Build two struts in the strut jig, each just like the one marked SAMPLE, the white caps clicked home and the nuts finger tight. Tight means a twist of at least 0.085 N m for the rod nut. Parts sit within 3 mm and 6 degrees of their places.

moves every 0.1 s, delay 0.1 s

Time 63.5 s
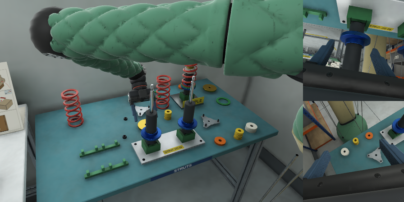C534 R605603488503570429400500495108e724556487 L497648442521570432596500530080e446538380

R507541530e484516500 L463460480
R507540530e483515500 L464460474
R508542531e480516500 L464460474
R508542532e478516500 L464461475
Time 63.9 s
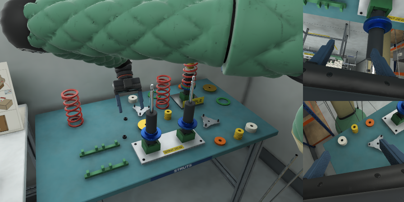C534 R607621501503570429400500496108e721562487 L481632434521571433596499530080e440530367

R508544534e475517500 L464461476
R507543533e471516501 L464461475
R507542532 L464461475
R507541532 L465461474e496490470
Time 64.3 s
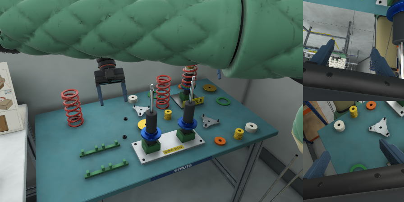C534 R610639515503570429400500496108e714568486 L465617425521571433596500530080e436523349

R507543532 L465461474e497491471
R507541530 L465461474e498494473
R506540523 L464461475e499495475
R505538514 L466462476e500492479
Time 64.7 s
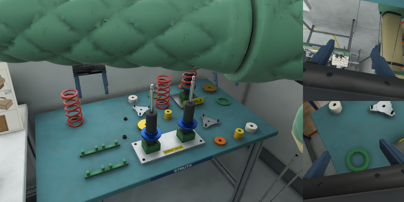C534 R613659529503570429400500496108e699576486 L448599413521571433595499530080e434519328

R503531504 L474469480e501485489
R502524499 L481476485e501482499
R502512498 L491486492e501485507
L497494497e500493511
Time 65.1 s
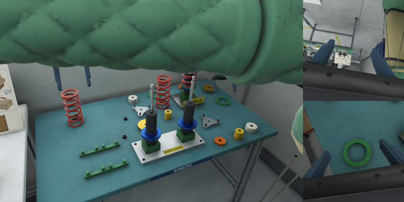C534 R614669529503570429400500496108e695580485 L439590407521571433596499530080e434515322

R501500499 Le500497512
hold
hold
hold
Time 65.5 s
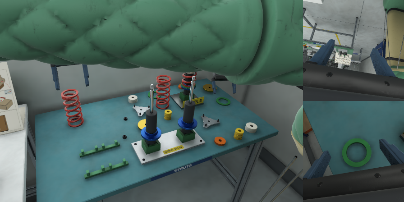C534 R614670529503571429400500495108e695581485 L438590407521571432596500530080e434514321

hold
R502498498
L503497500
hold
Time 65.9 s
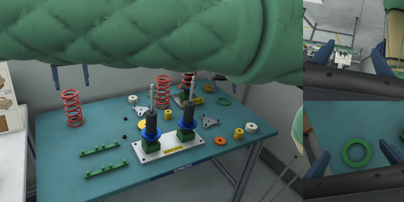C534 R614670529503571429400500495108e695581485 L439590407521571432596500529080e434514321

hold
hold
R501508497
R501518495
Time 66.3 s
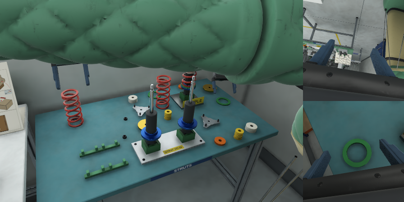C534 R614670529503571429400500496108e695581485 L439590407521571432596500529080e434514321

R501525493
R501524494
R502519495
R502512496
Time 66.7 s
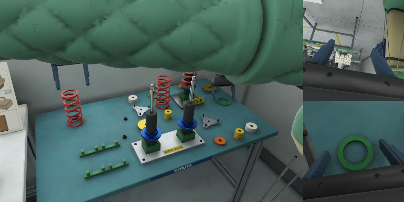C534 R614680527503571429400500496108e692585483 L439590407521571432596500529080e434514322

R501503498
hold
hold
hold
hold
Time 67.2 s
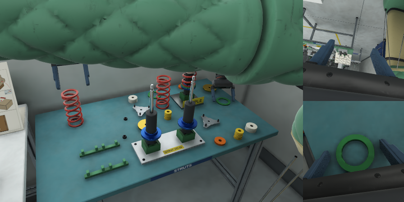C534 R614682526503571429400500496108e691587482 L439590407521571432596500529080e434514321

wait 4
R501499499500501500460
R500499499500501500460
R501499499500500500460
R501498499500499501460
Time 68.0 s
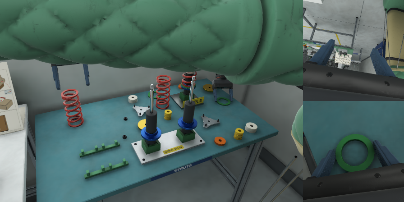C534 R614682526503571429400500496082e691587482 L439590407521571432596500529080e434514321

R501498499500500500490
R501498499500500500490
R501499499500500500490
hold
hold
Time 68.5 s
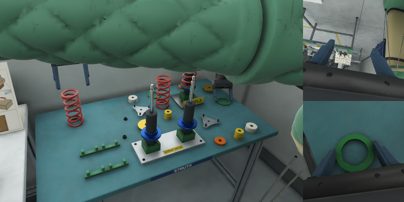C534 R614682527503571429400500496081e691587482 L439590407521571432596500529080e434514322

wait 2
R501486498
R499473495
R496460488
R491455478e514484505
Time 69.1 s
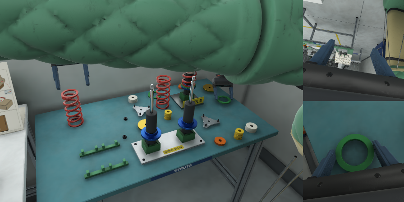C534 R613677526503571429400500496081e694585483 L439590407521570432596500529080e434514322

R487452471
R483455467
R482459464
R481457463
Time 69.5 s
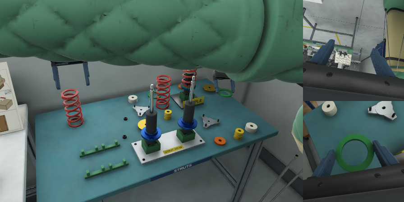C534 R608659515503571430400500496081e705578484 L439590407521571432596500529080e434513322

R482457463
R483458464
R482457464
R482456463e495489505
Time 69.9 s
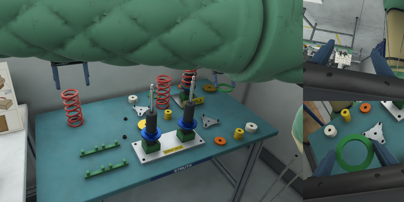C534 R600643500503571430400500496081e710574485 L439590407521570432596500529080e434513322

R482458463
R482458464
R482458463
R483458464
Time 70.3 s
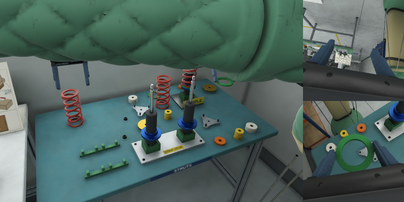C534 R592625485503571430400500496081e711569487 L439590407521571432596500529080e434513322

R482458465
R479459464e479490507
R476461464e474489508
R472463464
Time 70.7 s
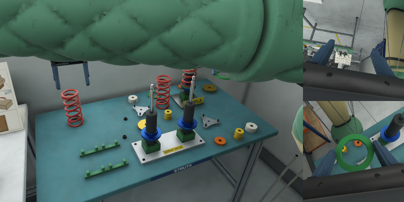C534 R583608471503571429400500496081e707565489 L439590407521571432596500529080e434513322

R468466466
R464469467
R460475470
R455481471e446496502
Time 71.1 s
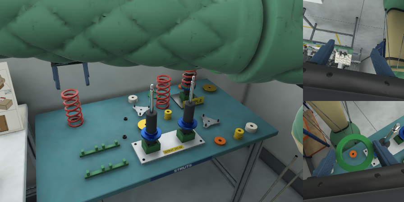C534 R570595457503571429400500496081e695561492 L439590407521571432596500529080e434513322

R452490476e444497499
R452500480
R467522487
R484542493
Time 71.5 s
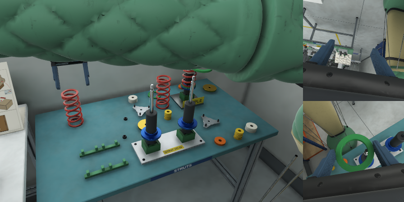C534 R549590447504570429400501496081e674560492 L439590407521571432596500529080e434513322

R496554498
R501556500
R502558500e493525490 L502498499
R502557500e492524490
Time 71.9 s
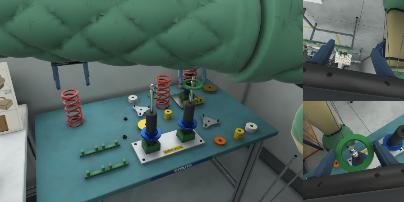C534 R545611445503570429400500496081e670570488 L439590407521571432596500529080e434513322

R501557499501500500500
R501556499
R501551500
R502546500
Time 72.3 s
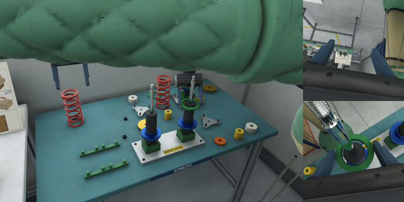C534 R544635445503570429400501496081e669580484 L439590407521571432596500529080e434513322

R502531499
R502517499
R501506499
hold
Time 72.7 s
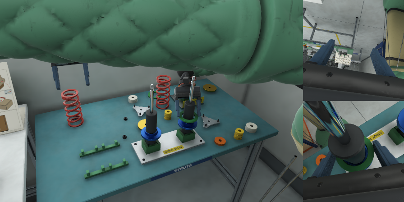C534 R545649445503571429400500496081e668587481 L439590407521571432596500529080e434513322

hold
hold
R501500500
R501502501
R501504500
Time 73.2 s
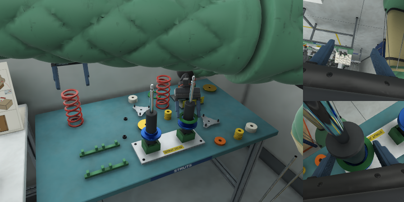C534 R545650445503571429400500496081e668587480 L439590407521571432596500529080e434513322

R501504500
R501504499
R502504499
R502505499
